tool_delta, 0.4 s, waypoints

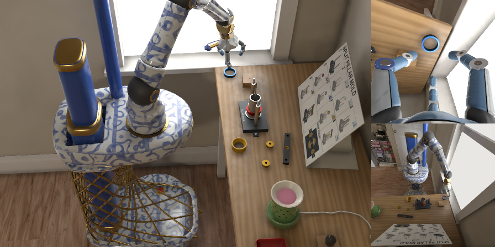R 164 1435 1629, 16 97 17, 16 -20 97, 72, tips 0 -45 146, 38 22 146, -39 22 146. Base. Camera 1537, -2 75 66, 100 2 0

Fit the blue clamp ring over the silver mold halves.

R508491564523515499501t500500500i500500500m500500500 B500500500
